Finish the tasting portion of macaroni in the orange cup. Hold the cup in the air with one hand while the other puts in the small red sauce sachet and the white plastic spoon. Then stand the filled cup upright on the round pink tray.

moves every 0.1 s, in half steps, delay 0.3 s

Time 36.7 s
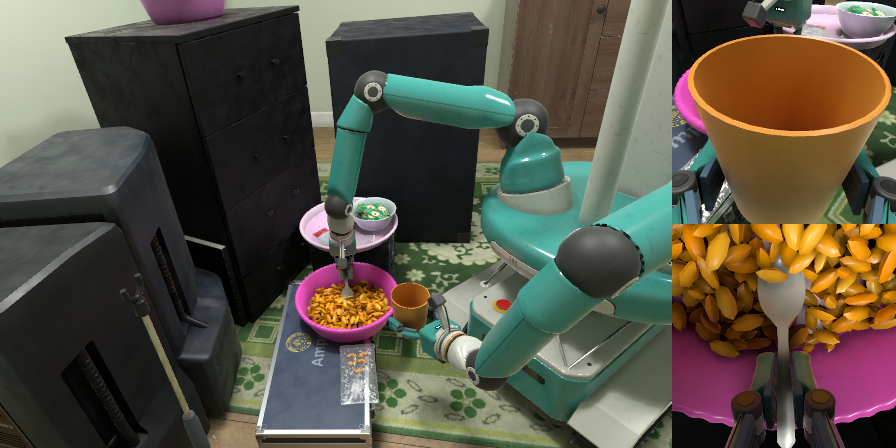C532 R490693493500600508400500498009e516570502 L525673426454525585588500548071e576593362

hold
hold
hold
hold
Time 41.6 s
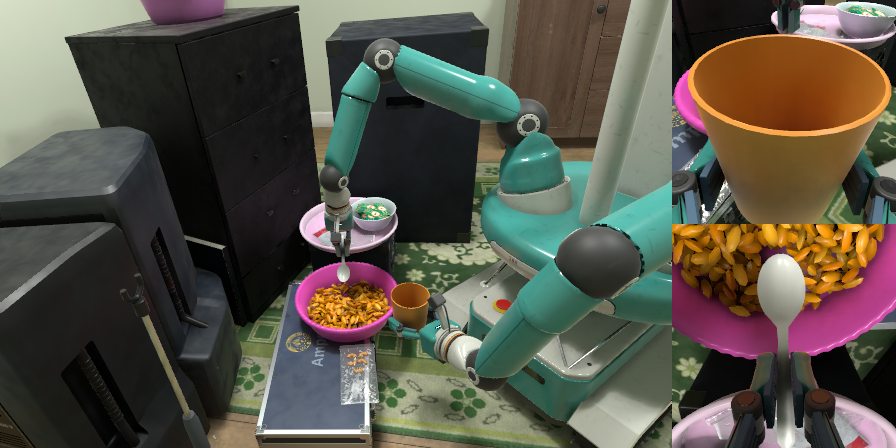C532 R489670494502599511401501510009e524550502 L525673426454525585588500548071e576593362

R506434490502538495500
R507432485501538493500
R510432481499540494500
R513430477496538493500
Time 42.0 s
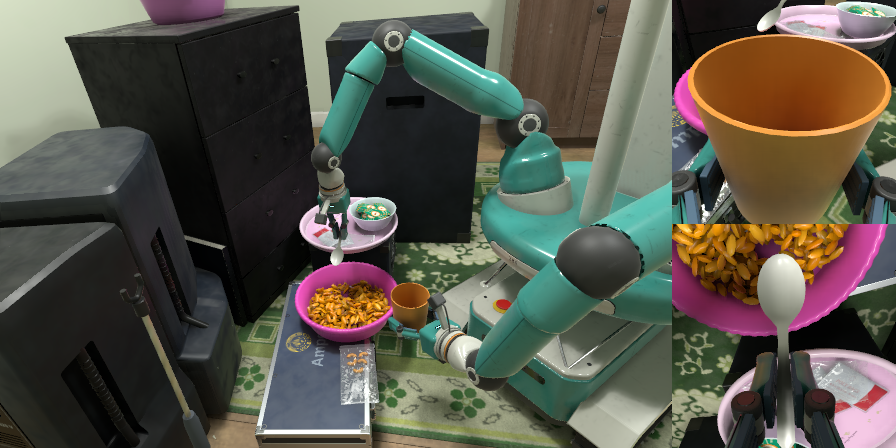C532 R489655493507599511407503537009e529542501 L525673426454525585588500548071e576593362

R518428474495538491500
R520426471492538490500
R522422465492536489500
R526418461491536487500
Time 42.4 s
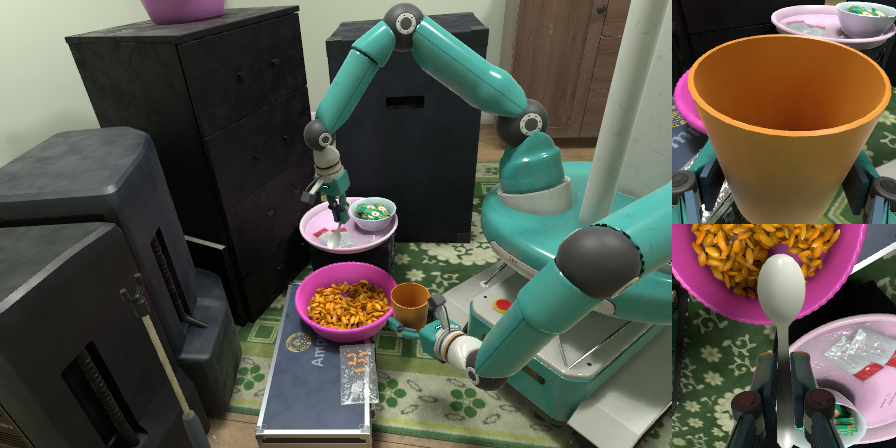C532 R491640488515599507422508562009e535534500 L525673426454525585588500548071e576593362

R529420457488536486500
R530434451488534486500
R533452443487532484500
R533480436488532482500
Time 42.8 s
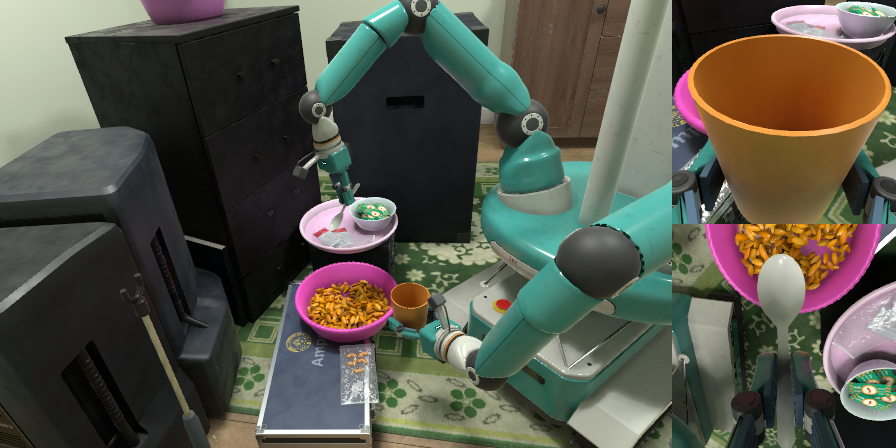C532 R496622480523597495443518580009e543527500 L525673426454525585588500548071e576593362

R533504432489534481500
R531522428491534480500
R532526430491534480500
R533526432493532479500
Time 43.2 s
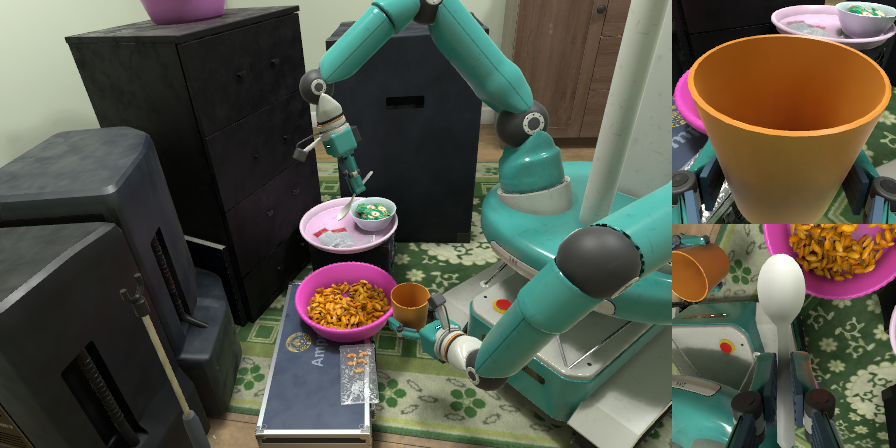C532 R503614468531593480467530589009e544525498 L525673426454525585588500548071e576593362

R532522434496532480500
R533522439497532479500
R535520442499532478500
R532518446501532477500
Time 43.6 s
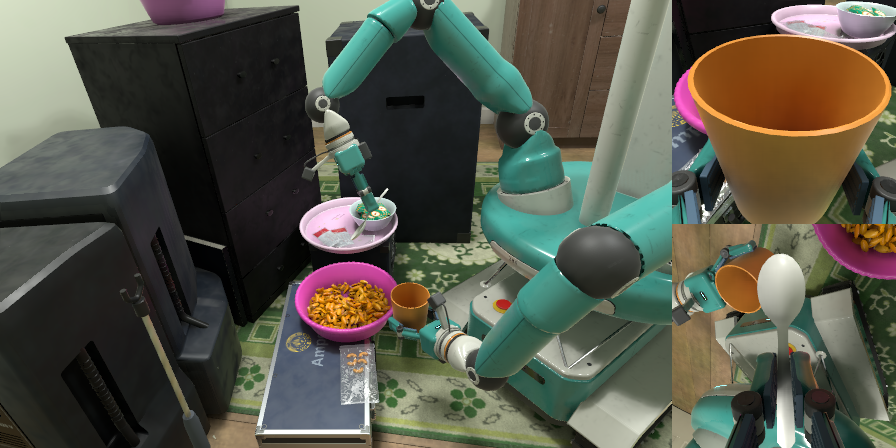C532 R510619452539586467495538592009e541528495 L525673426454525585588500548071e576593362

R533518448501530477500
R532518450503530476500
R531516453504530475500
R532516455504530475500
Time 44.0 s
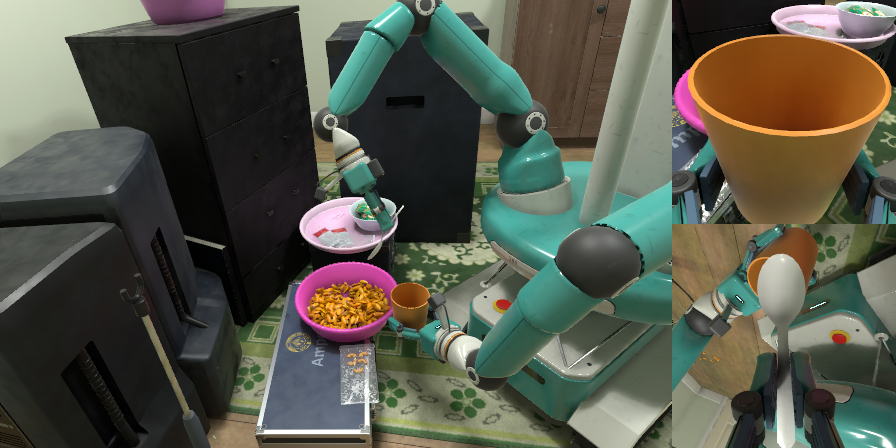C532 R517623440544579458523536591009e538530492 L525673426454525585588500548071e576593362

R532516458504530475500
R531514460507528476500
R530514463509528475500
R530514468508526477500
